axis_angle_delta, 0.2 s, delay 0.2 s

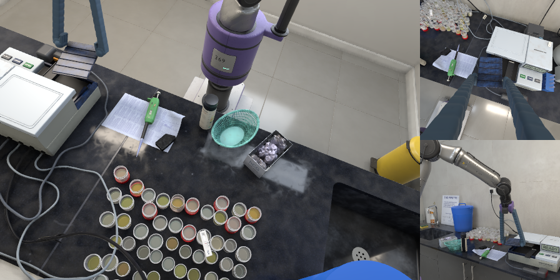R 617 -399 176, 39 8 -92, 20 -98 0, 108. Camera 1155 162 828, -51 -5 -86, -35 93 15

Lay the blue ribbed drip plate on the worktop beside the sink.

position: 2.5 11.3 3.2; rotation: 0.45 -0.07 -0.89 1.6; gripper: 9.2
